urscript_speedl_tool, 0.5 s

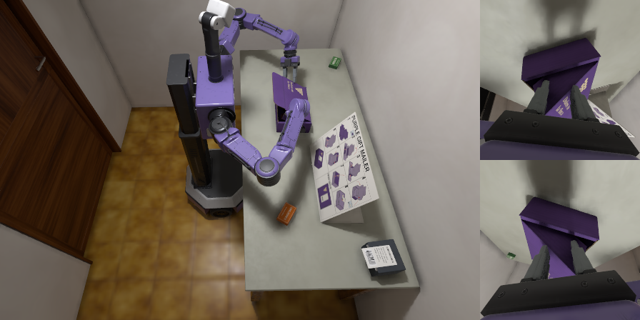R 261 1059 932, 8 84 54, -90 30 -33, 43. L 266 1059 1195, 6 84 -54, 89 -30 -36, 43. Base. Camera 1193, -1 85 53, 100 1 0

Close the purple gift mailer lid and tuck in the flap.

speedl(in_tool([-0.001, -0.024, -0.082, -0.02, 0.01, 0.03]), a=5) # right
rq_move(31) # right
speedl(in_tool([0.010, 0.036, -0.076, 0.05, -0.01, -0.04]), a=5) # left
rq_move(140) # left
set_base([0.000, 0.000, 0.000])
